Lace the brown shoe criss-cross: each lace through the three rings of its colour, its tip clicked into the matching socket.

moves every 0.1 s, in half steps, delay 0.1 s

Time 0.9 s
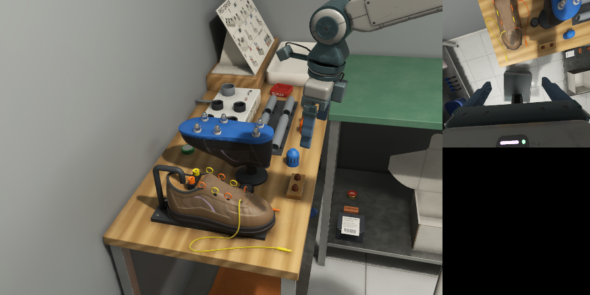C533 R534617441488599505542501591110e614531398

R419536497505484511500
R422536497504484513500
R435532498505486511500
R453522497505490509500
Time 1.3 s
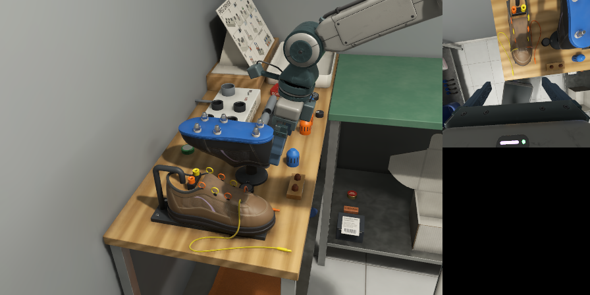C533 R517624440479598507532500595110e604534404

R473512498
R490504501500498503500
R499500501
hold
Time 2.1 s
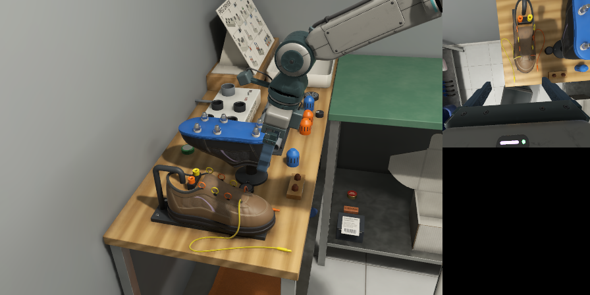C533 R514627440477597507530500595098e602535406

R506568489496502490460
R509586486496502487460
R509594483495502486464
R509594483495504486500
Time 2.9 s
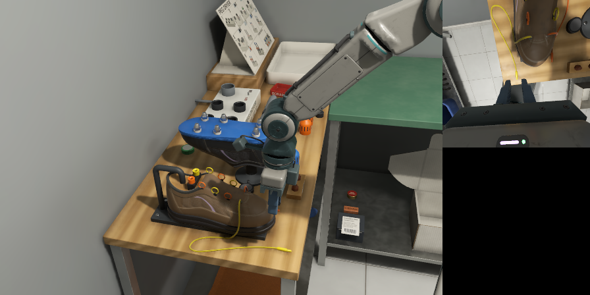C533 R517665434496600501534500594022e580546416

R502596496499500496500
R501592499499500496500
R500574500
R500554500
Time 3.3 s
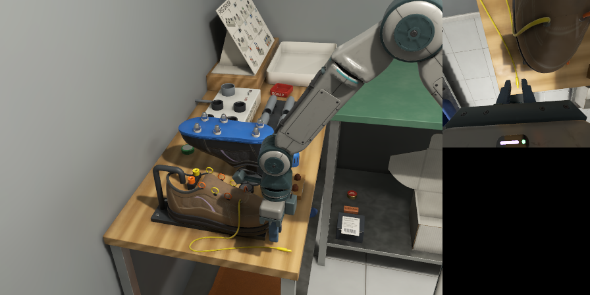C533 R517686434500600500534500594022e569556420

R501528499500500500500
hold
R500498500
hold
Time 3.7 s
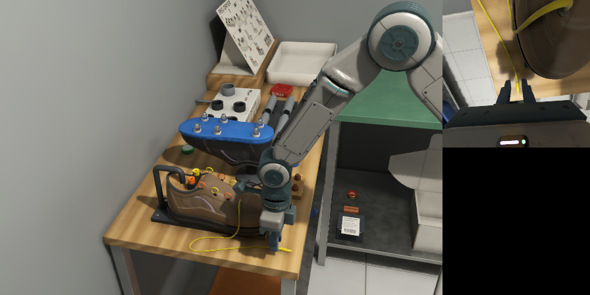C533 R518688433500600500534500594022e567558421

hold
hold
R500512503
R498524504500502500500
R498528504
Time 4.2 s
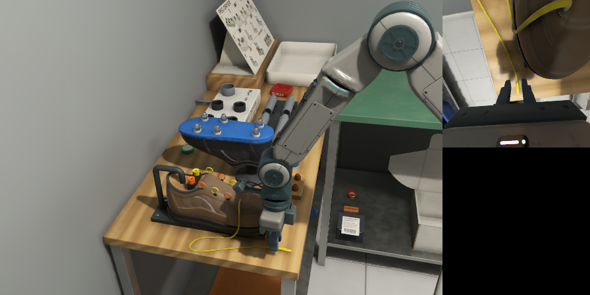C533 R518690434500600500534500594022e565559421

R500524500
hold
R500510500
hold
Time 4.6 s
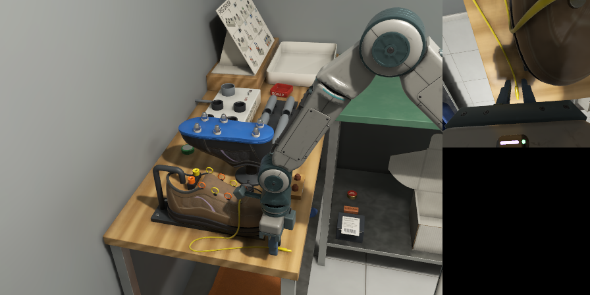C533 R517693434500600500535500594022e564561422

hold
R501504499
R501500499
R501500499501498499500
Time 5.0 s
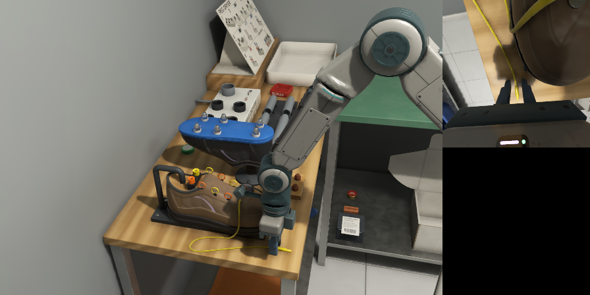C533 R517693434500600500535500594022e564561422

R501500499500498500478
hold
hold
hold
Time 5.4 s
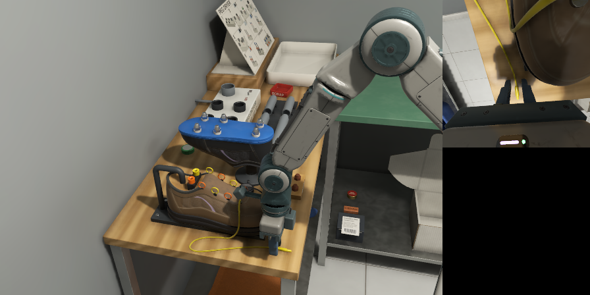C533 R517693434500600500534500594022e564561422

hold
hold
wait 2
R499496501500498500500
R496480501501486501500
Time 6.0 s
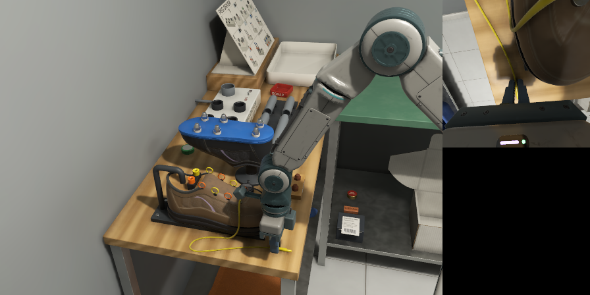C533 R517693434500600500534500594006e564560422

R489462503504474504500
R483442502504460507500
R477430502505450509500
R474428502505448509500
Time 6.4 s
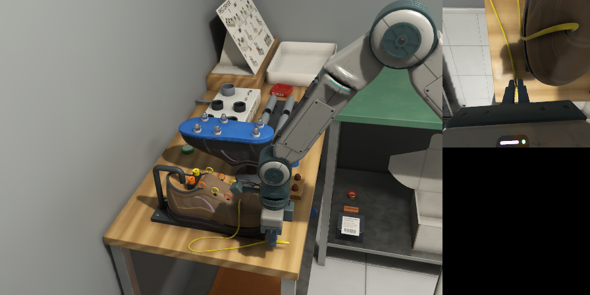C533 R514681434494600502506498600006e571554421

R472434499504448510500
R469444499504446510500
R468450498507446510500
R463452496507446510500
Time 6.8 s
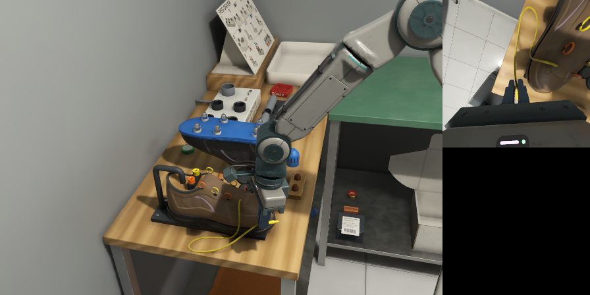C533 R508669434487599503471494596006e579550423

R463452496504446510500
R466458499504446510500
R469464505504446510500
R473472509507446510500
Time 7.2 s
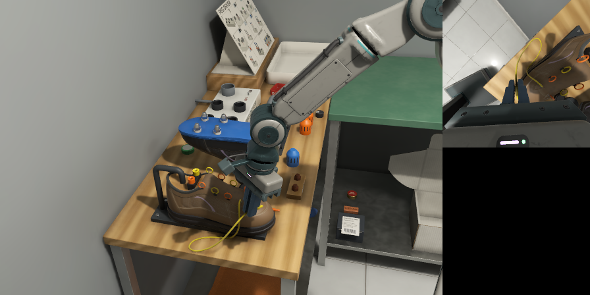C533 R501660434479598500436486576006e583549428

R478480518507446510500
R485490528504446510500
R492500535504446510500e522528564
R498508541505446511500
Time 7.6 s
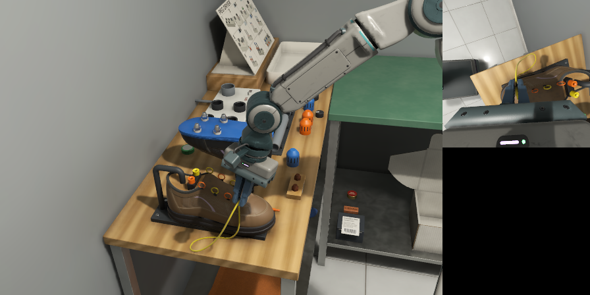C533 R496656439472596493411477539006e587553438

R499512542505446511500
R499516542505450509500
R498518541504456507500
R496520540503468506500
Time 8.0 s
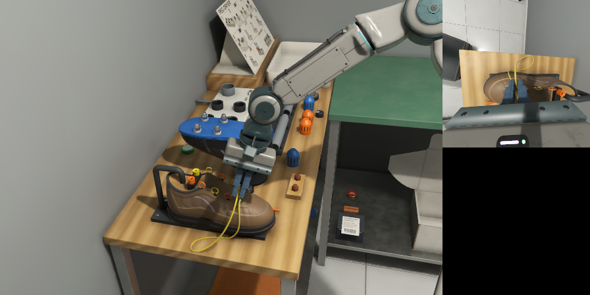C533 R496659447470594487405470507006e591562452

R498522538501480504500
R498514524503490503500
hold
hold
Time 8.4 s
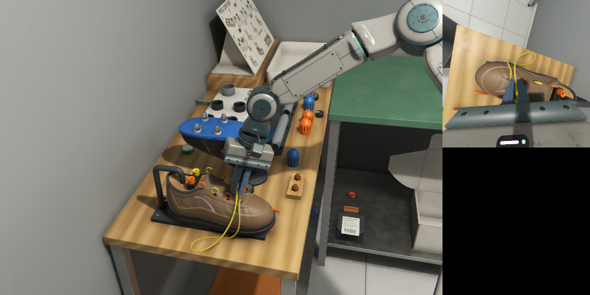C533 R495662454469594484406467493006e592567456

hold
hold
hold
R498504507500504500500
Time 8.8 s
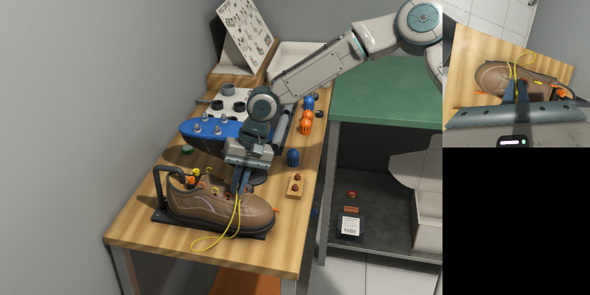C533 R495662454469594484406468493006e592567456

R495508515500510500500
R494508520503518500500
R494504520504524502500
R497502520506526503500
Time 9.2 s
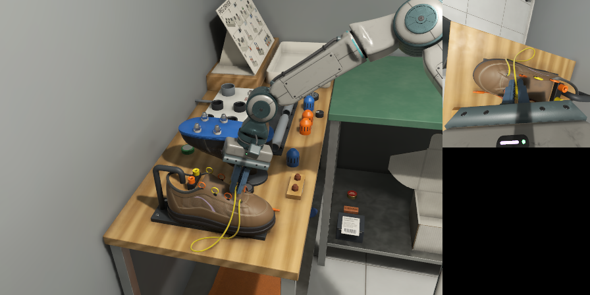C533 R494663457467594489405467502006e590566454

R497504523507526502500
R495504521506524500500
R494506517503518500500
R497504511503510500500
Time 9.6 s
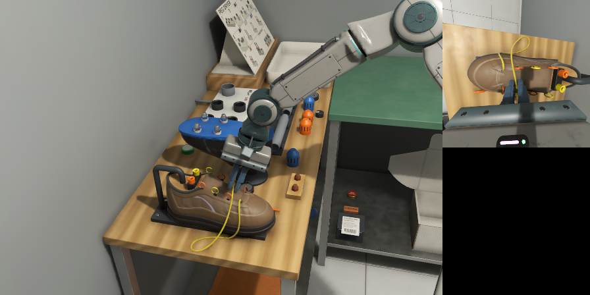C533 R493665462465594499408466520006e587563450

R500500506501504501512
hold
hold
hold
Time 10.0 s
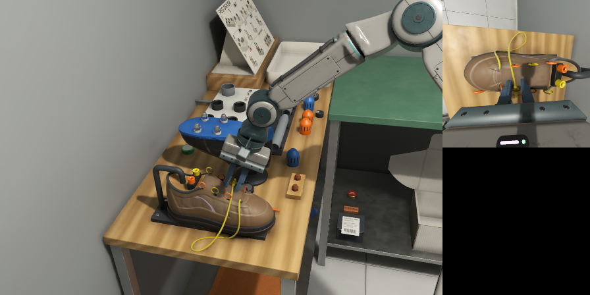C533 R493665462464593500409465521018e587563450

hold
R506490500
R511478500499500499500
R514476512493502501500
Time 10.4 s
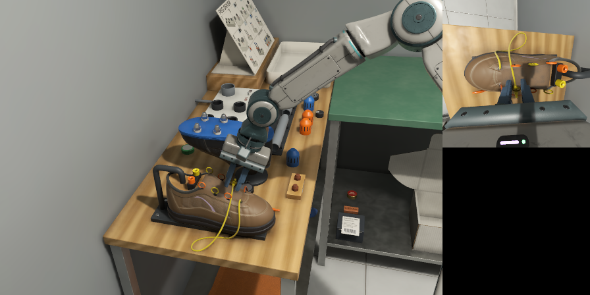C533 R494663462465594499408466521018e588561449

R511486523487502504500
R509496530484504504500
R506500527484504504500
R505500514
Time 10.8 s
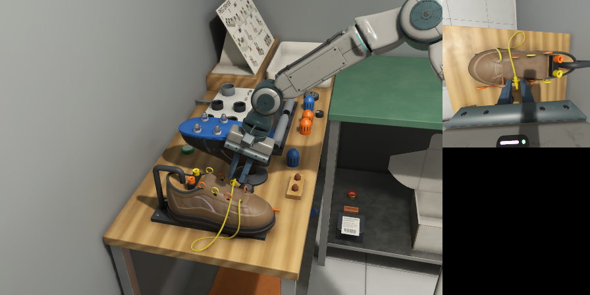C533 R496660467463592492410466526018e594565456

hold
R499500499
hold
R500502500
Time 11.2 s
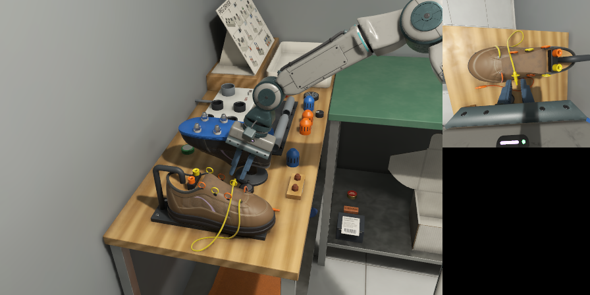C533 R496661468462592490410466528018e595566457

R497510500
R494518500
R493522501
R494520503
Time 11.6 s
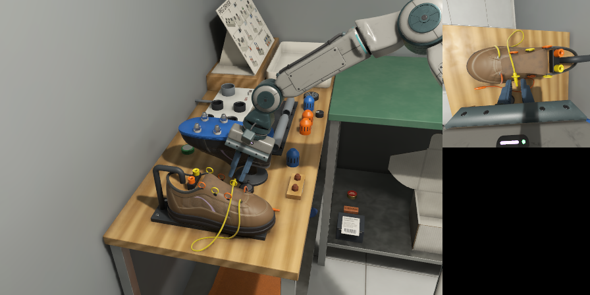C533 R495663468462592490410466528018e593568458

R497512503
R499504501500500500482
hold
hold
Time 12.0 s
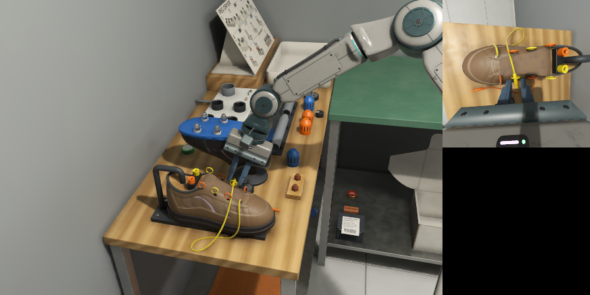C533 R495665469462592490410466527007e592569458

hold
R501500501
R508496514499506499500
R516488529499512499500
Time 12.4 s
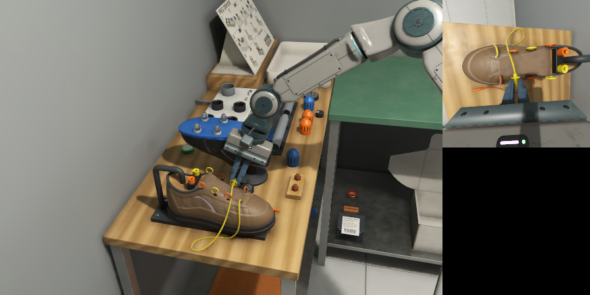C533 R496665471462592490411467530007e593569458

R520464530497516497500
R523438522497518494500
R525406512497522494500
R527382505497526494500
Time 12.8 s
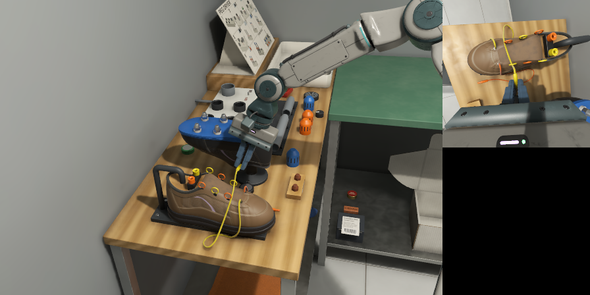C533 R500652475464593494414470542007e597561454

R528370504496528493500
R527368502495526491500
R525370503496526493500
R527370505496528493500
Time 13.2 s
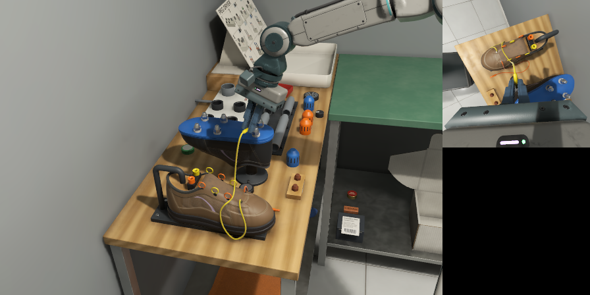C533 R507621476468595499425476562007e603549441

R528370504496528493500
R525370503496528493500
R525370503496528493500
R527372502496526493500e496492484
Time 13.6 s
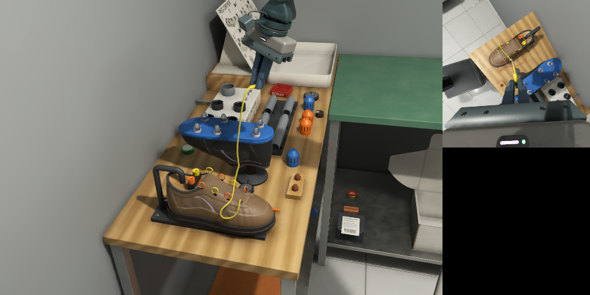C533 R512595476473596501437481575007e605543432

R525384503496526493500
R523404503496524493500
R518448499496524493500
R516494493496524493500
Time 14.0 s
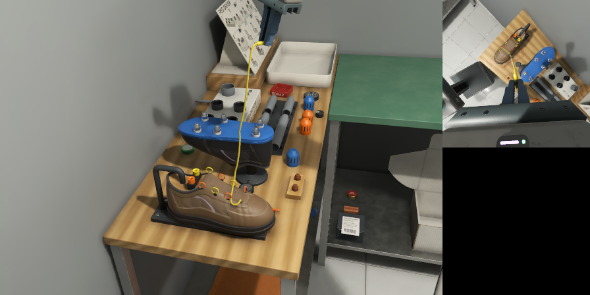C533 R518576476479598503453487587007e602543431

R512546489497524494500
R507586485497522494500
R508614482496524496500
R506626480496526496500
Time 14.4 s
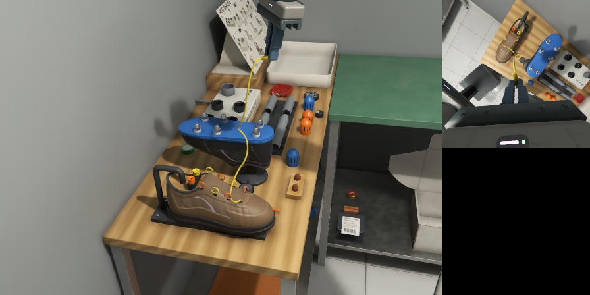C533 R519595473483599504469491595007e605540427

R506632480497526494500
R506632480496524493500
R508630479496524493500
R508630479497524494500
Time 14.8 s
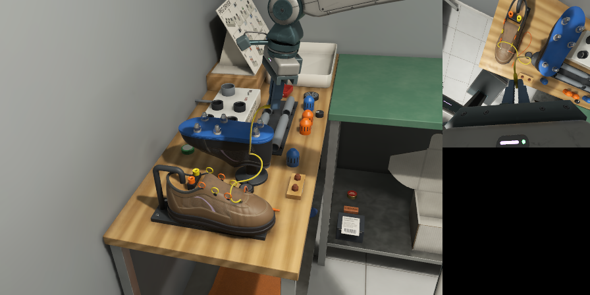C533 R521624468489599504488495599007e603541427

R508630479497526494500e475520526
R505630479496526493500
R506630480496524493500
R506630478497524494500
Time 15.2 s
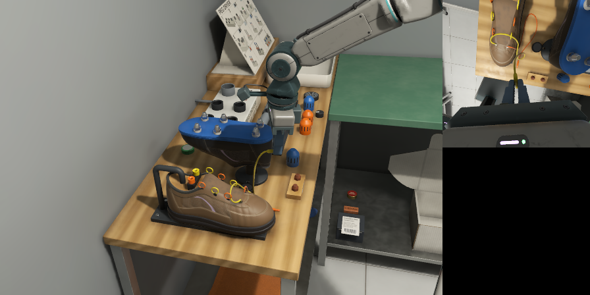C533 R522653464495600502507498600007e596547434

R506630478497526494500
R509628480497526494500
R515618481496522496500
R525602479497516497500
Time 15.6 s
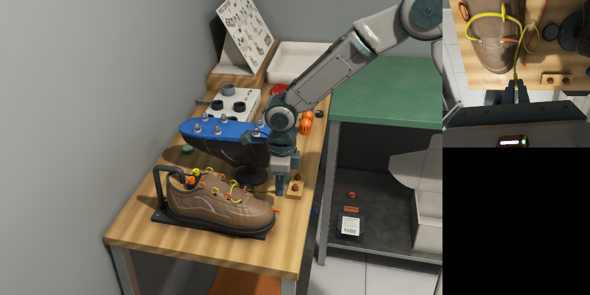C533 R525680459499600500524500597007e584556439

R539578483499510499500
R546556484
R538536488
R524524494
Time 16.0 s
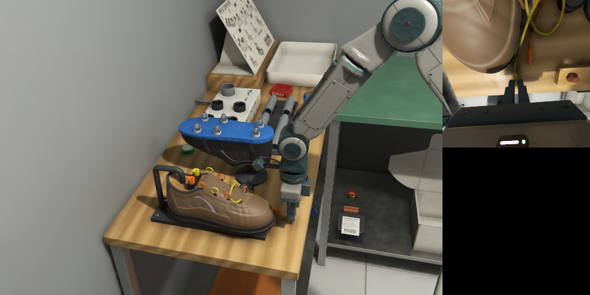C533 R532691457499600500527500596007e580560441

R511512497
R504502499501498499511
hold
R500500500500500500500
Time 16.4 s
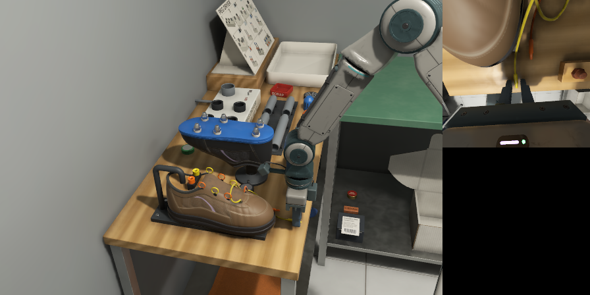C533 R534692456500600500526500596018e580560441

R499500501
R496498501
R487494504
R476490506
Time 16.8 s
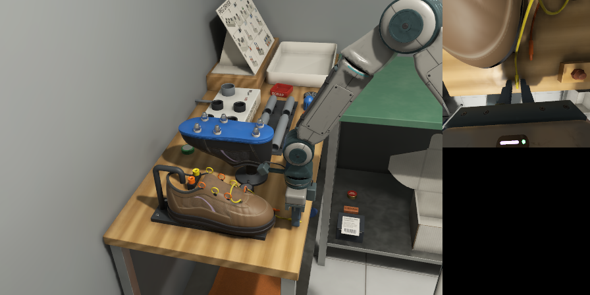C533 R533692457500600500527500596018e580560441

R470488509
R472488508
R482492504
hold
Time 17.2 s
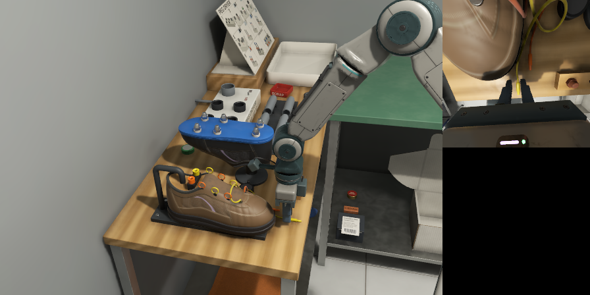C533 R527689458500600500527500596018e579561441

hold
hold
hold
hold
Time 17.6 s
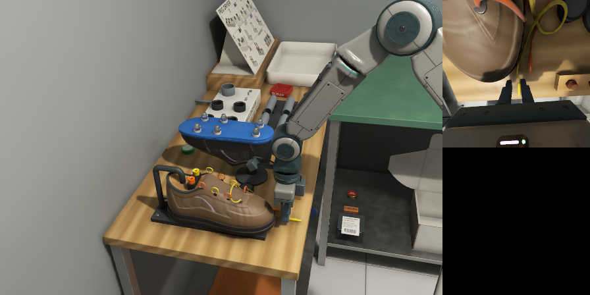C533 R527689458500600500527500596018e578561441

R503508506500506500500
R503514509500510500500
R501518507500508500500
R500516503
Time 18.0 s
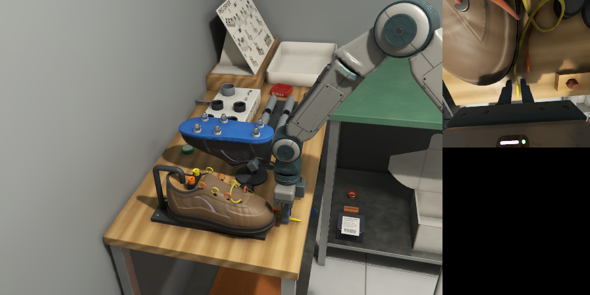C533 R527692459500600500532500595018e577563442

hold
R500502500500500500482
hold
hold
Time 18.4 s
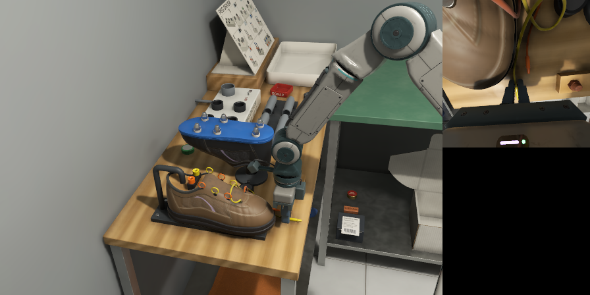C533 R527693459500600500532500595007e577563442

hold
R501498501500502500500
R497482508500512503500
R492458518501526507500e523478495
R485432528501540510500e533466488
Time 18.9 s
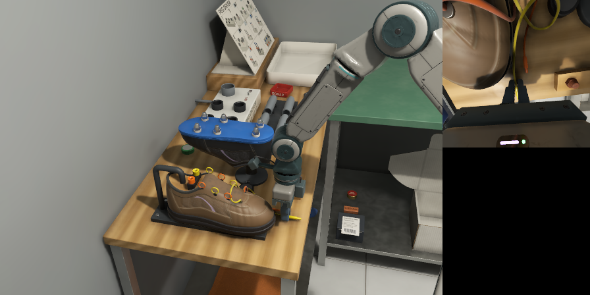C533 R526687462497600501545501590007e579561442

R481418535501552510500e532462478
R474420533503556511500
R467430532501556513500
R461438532501558513500
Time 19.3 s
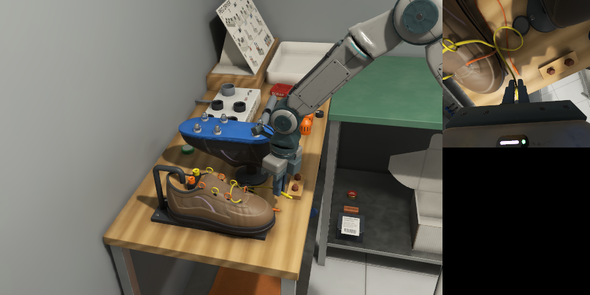C533 R520670469489599504577506563007e584554436

R454442533501558513500
R451446530503558511500
R450448528504558513500
R450450526502558514500
